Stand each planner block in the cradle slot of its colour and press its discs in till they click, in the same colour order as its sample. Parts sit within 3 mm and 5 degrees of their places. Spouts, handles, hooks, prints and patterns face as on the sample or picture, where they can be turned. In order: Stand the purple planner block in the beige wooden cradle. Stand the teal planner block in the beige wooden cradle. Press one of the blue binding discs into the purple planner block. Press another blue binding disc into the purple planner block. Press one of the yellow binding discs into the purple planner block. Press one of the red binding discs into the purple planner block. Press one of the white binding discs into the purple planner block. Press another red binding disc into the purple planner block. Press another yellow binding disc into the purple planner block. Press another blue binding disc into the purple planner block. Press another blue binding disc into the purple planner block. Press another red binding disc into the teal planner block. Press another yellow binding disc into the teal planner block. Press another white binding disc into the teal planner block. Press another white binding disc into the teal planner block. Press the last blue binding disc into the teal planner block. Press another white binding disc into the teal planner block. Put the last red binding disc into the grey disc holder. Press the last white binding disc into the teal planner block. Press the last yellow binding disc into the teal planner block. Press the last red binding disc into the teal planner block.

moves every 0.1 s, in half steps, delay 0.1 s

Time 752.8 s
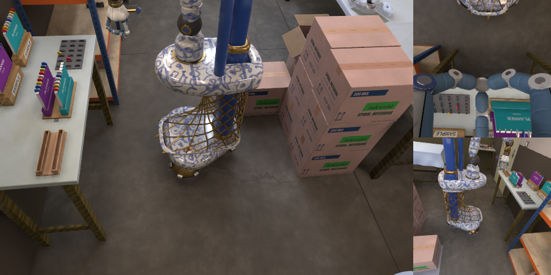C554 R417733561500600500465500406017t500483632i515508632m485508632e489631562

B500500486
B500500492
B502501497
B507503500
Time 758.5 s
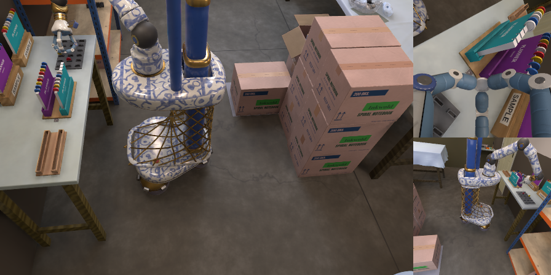C554 R345761557510562422418461458017t500483632i515508632m485508632e395668583

R499514490474500497500
R500510488475500495500
R501506487477500496500
R501504487476500498500
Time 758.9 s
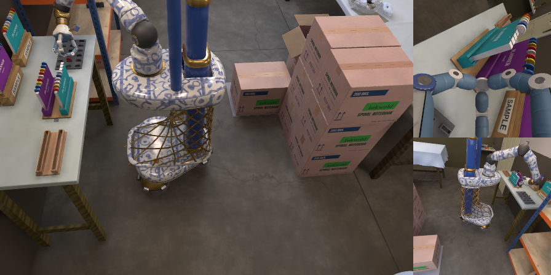C554 R344764554512547413417456465017t500483632i515508632m485508632e392677589

R503496486474500497500
R504486484475500495500
R507476483476500493500
R510470483476500493500
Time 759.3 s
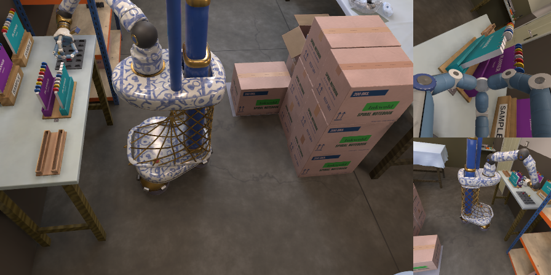C554 R345762551513531406416453473017t500483632i515508632m485508632e391684592

R508466482475500495500
R508464482475500495500
R508470482476500493500
R509476480478500494500
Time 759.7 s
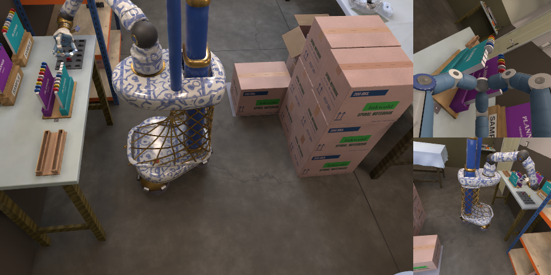C554 R347755547514514402414452481017t500483632i515508632m485508632e392687594

R507482476483500497500
R507486472489500498500
R506492465
R507496460
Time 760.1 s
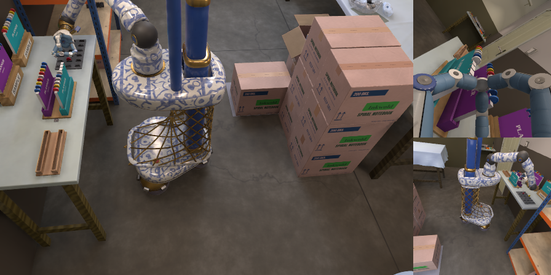C554 R348751542514501401413453487017t500483632i515508632m485508632e392688595

R505500459
R506504462
R504512472
R502516485
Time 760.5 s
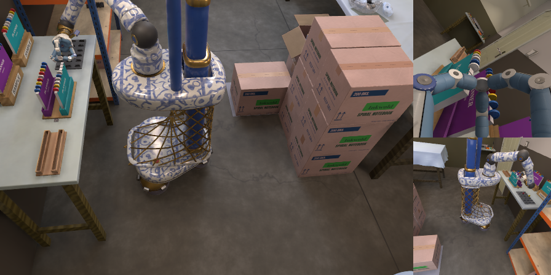C554 R350750534514501401413453487017t500483632i515508632m485508632e391686593

R500512496
hold
hold
hold
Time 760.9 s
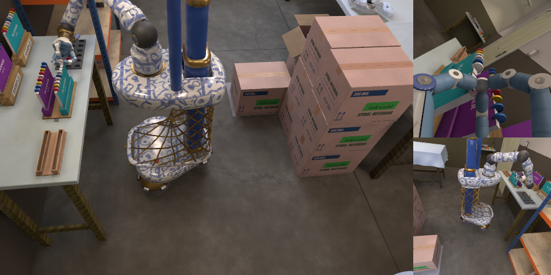C554 R350753532514501401413453487017t500483632i515508632m485508632e390687593

R500500500
hold
R500502500500502500500
hold
R502502501500502500500
R502504501
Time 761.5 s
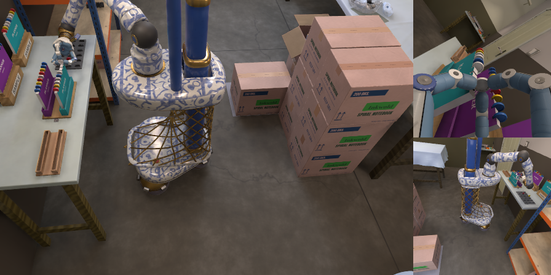C554 R350753532513501401413453488017t500483632i515508632m485508632e390687593

R500508500
R500510500
R501510498
R500510500
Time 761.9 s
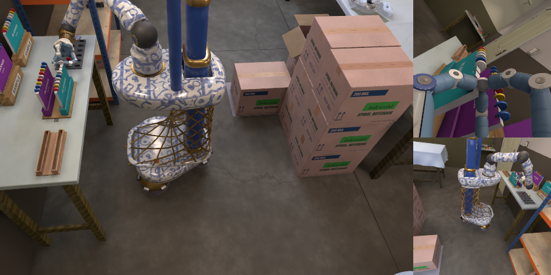C554 R350755532513501401413453488017t500484632i515508632m485508632e390688594

R500506500
hold
hold
Rt500503499i498498499m502498500
Rt500501500i500499500m500499500
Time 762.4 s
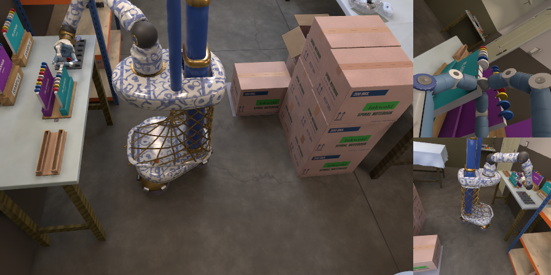C554 R350756532513501401413453488017t500484632i515508632m485508632e390689594

Rt500499500i501500500m499500500
R500500500t500498500i501501500m499501500
Rt500497500i502502500m498502500
Rt500497500m498502500
